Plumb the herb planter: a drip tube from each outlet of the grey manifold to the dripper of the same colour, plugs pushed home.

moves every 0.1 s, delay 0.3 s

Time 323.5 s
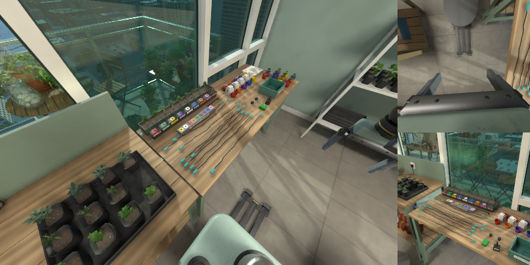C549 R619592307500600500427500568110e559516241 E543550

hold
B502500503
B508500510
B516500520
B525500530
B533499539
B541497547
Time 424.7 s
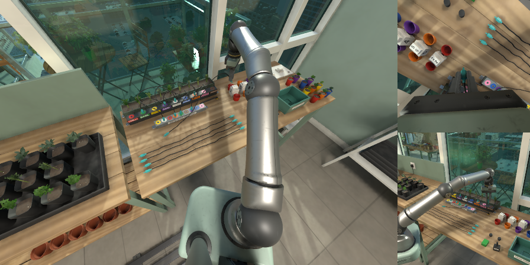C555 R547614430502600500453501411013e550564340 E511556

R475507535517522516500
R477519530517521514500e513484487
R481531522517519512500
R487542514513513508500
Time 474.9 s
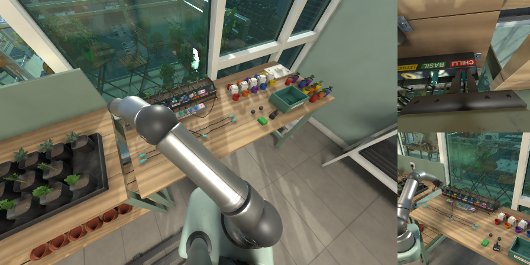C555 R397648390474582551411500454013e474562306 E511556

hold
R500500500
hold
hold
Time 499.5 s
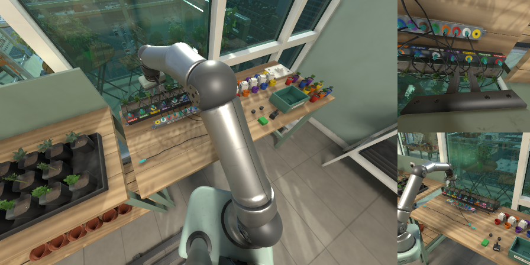C555 R445613399480595525424501435020e508539313 E511556

R567507493489486485500
R567508493490486484500
R567508494491486484500
R567508493491487483500
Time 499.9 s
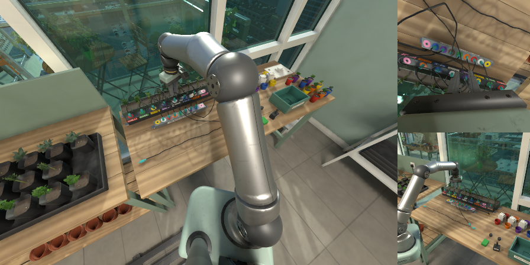C555 R472612396495600504440500420020e518537315 E511556

R567508494492487483500
R565509494494486483500
R565512493495486483500
R560519494495486482500
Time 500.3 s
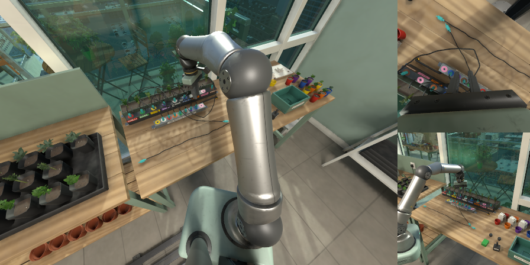C555 R502615392519598491458500409020e524536316 E511556

R552529495496487482500
R540540496498487483500
R527548497499487484500e483515513
R515551499499489486500
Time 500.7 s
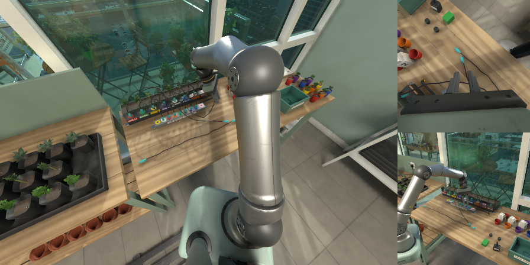C555 R530621389545589490478500402020e527535315 E511556

R506547500500492490500
R502538500500495493500
R500524500500497497500
R500512500
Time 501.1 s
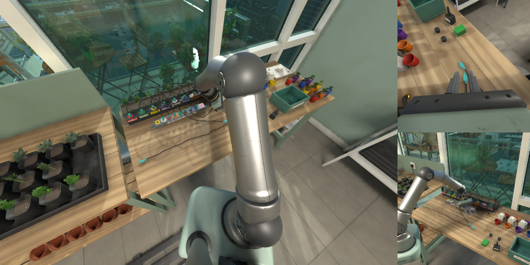C555 R543641388566575498497500400020e522541320 E511556

R500504500
R499502500
hold
hold
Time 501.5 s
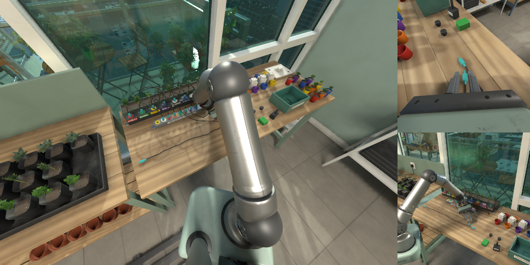C555 R544652388571571501502500400020e518547325 E511556

R500505500500502500500
R501510500500503500500
R501515500500502500500
R501515500500502500500
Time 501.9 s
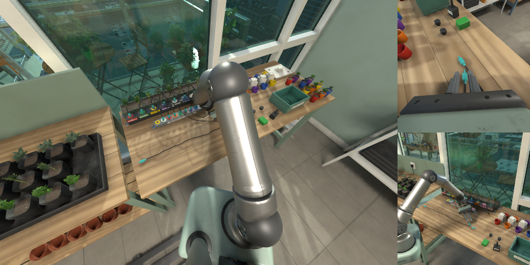C555 R544653388571571501502500400020e518547325 E511556

R500512500
R500506500
R500503499
R500501500
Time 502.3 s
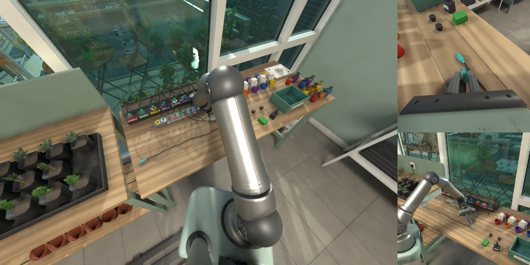C555 R544659388571571498498500400020e517551328 E511556

hold
R500500500500500500480
R500500500
hold
hold
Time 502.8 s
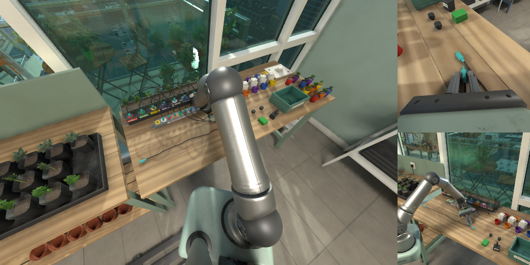C555 R544660388571571498498500400020e517552329 E511556

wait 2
R497492495
R492482489500502502500
R485472476501507507500
R479468463501511512500
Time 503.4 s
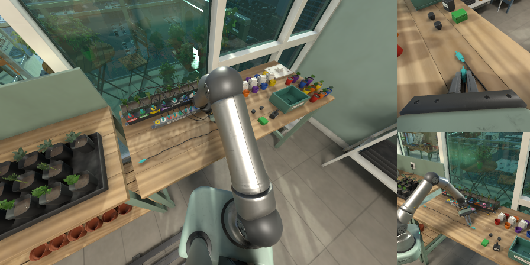C555 R544660388571571498498500400013e517552329 E511556

R474474451502515516500
R471483444503518518500
R467488443504518519500
R461489447505518519500
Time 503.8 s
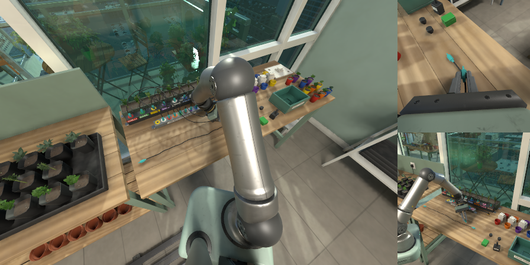C555 R538650378563578494489501401013e520541320 E511556

R453486456506519519500
R448481465508519518500
R447471479509518517500
R448462493510517517500
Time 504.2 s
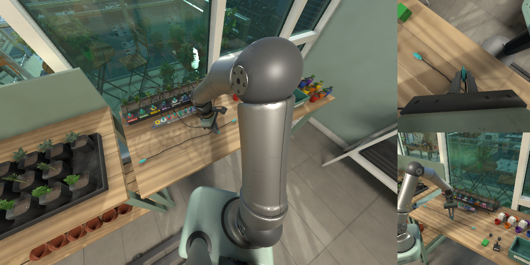C555 R523643354536592487463501407013e527526302 E511556

R454455507511517516500
R459451518512518515500
R458454525513518514500
R455460530515517513500
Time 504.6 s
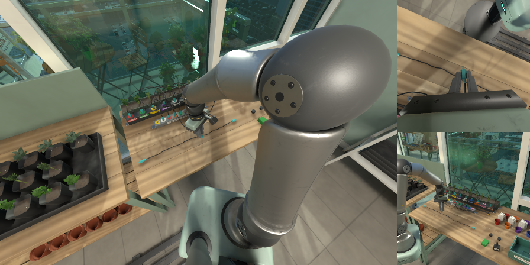C555 R500631344509599494439501421013e531518284 E511556

R450473533516517512500
R446485534517515511500
R442498534517510510500
R442508533517505510500
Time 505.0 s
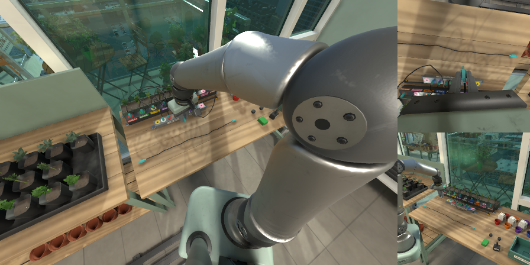C555 R481611355489598515420500440013e532516276 E511556

R446521531518502510500
R453530526517500509500
R469531515514499507500
R485530506510499505500
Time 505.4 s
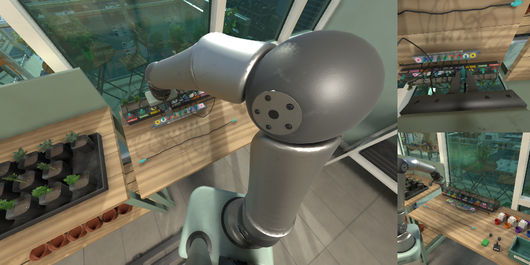C555 R456608370479589541411500455013e523519283 E511556

R493530502508499504500
R494532503507500503500
R496539501506500503500
R498546501505500502500
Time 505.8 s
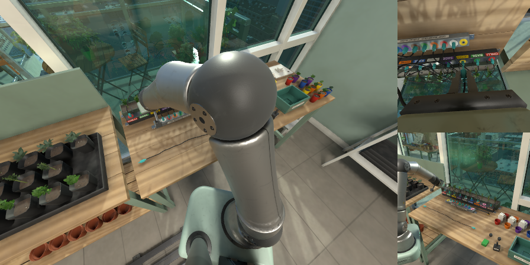C555 R442621377470575558411499455013e507525286 E511556

R498541506504500501500
R496530510
R497518510
R497510508
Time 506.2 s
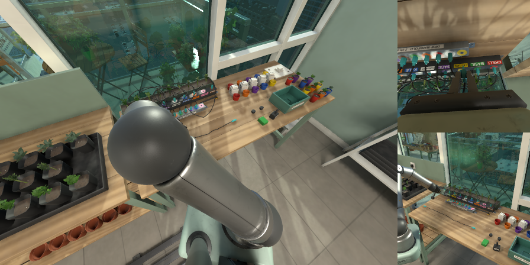C555 R440639378466569564411499454013e481538276 E511556

R498504504
hold
hold
hold
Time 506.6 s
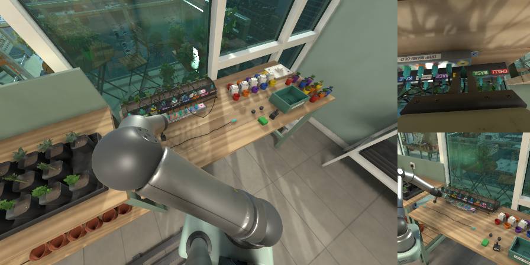C555 R438648382466567566411500454013e472547278 E511556

hold
hold
hold
hold
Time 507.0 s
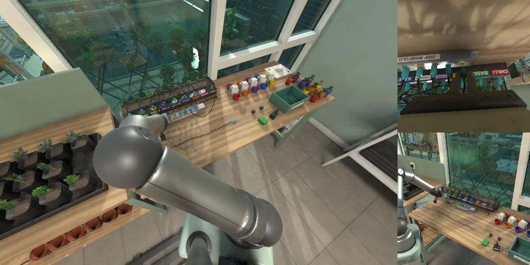C555 R438648382466567566411500454013e472547279 E511556

R500502501
R500505501
R500507501
R500508500
R501510500499500500500
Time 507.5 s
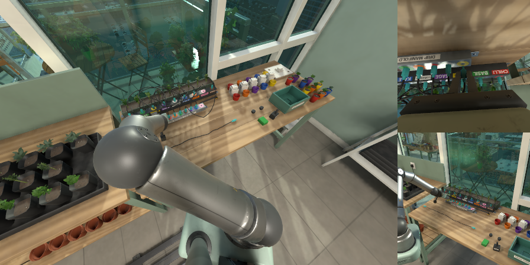C555 R438648382466567566411500454013e472547279 E511556

R501515499497500498500
R502519498496500497500
R502524498496500497500
R502520497
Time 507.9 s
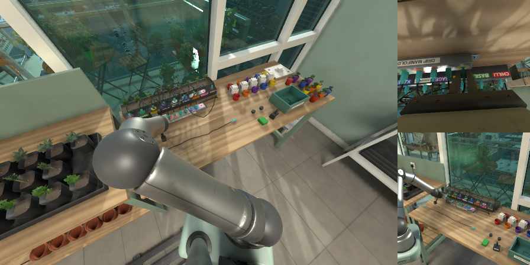C555 R438651383466567566411499454013e470550280 E511556

R502518498
R501509499498500498500
R500499501501500499500
R500497501501500500500
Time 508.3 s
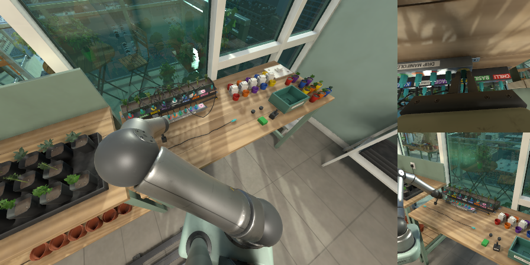C555 R438653383466567565411499454013e469551280 E511556

hold
hold
R500500500500500500500
hold
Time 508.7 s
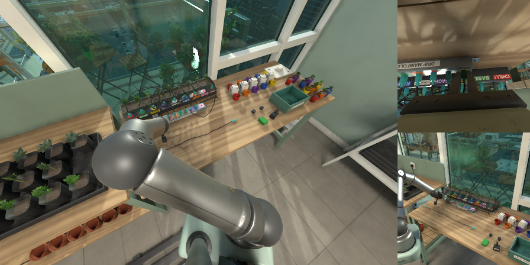C555 R438652382466567566411500454013e470550279 E511556

hold
hold
R500500500500500500510
hold
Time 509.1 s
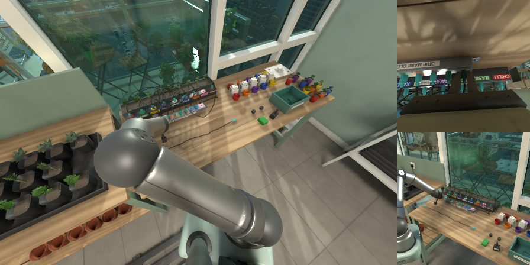C555 R438653382466568565411500454013e470550280 E511556

hold
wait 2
R502495497501500500500
R505489492
R510479482497497498500
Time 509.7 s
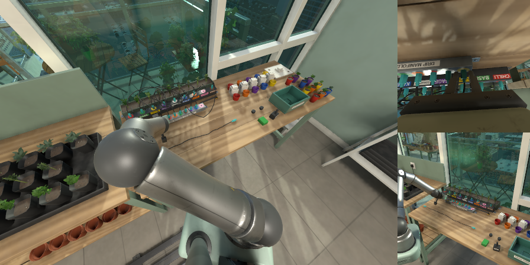C555 R438652382466568565411500454023e470550280 E511556

R517472474493493496500
R517476478493493496500
R510487488495495497500
R506493494496496497500
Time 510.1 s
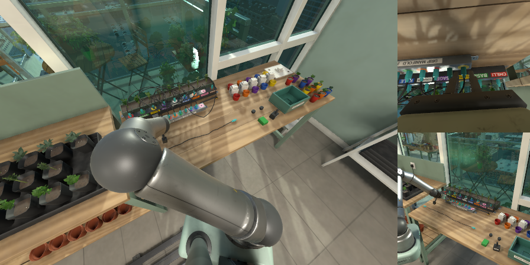C555 R441648378466569564412500452023e475544277 E511556

R507495495496497497500
R507494495497497498500
R506496495497497498500
R506496494497497498500
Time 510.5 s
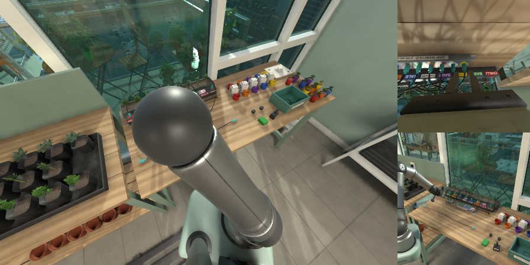C555 R446640372464575555416500445023e494530283 E511556

R506493496497497498500e542494524
R506492495497496498500e542496524
R507492496497496498500e537497519
R506493494497496498500e529498514
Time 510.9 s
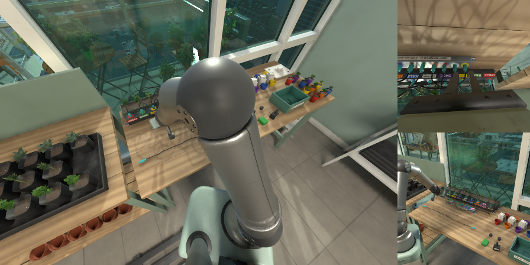C555 R449638369464579550419500442023e507526289 E511556

R506494495497497498500
R509493495496496497500
R516490494494493495500e532500509
R524488494493491493500e534500506
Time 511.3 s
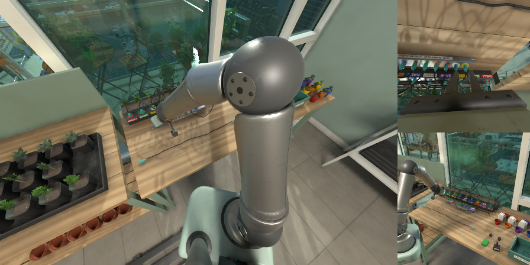C555 R452634367465582545422501437023e523525298 E511556

R526487494492490492500e530499502
R529487495491489491500e524499499
R542485498489485487500e525500500
R557484501488480483500
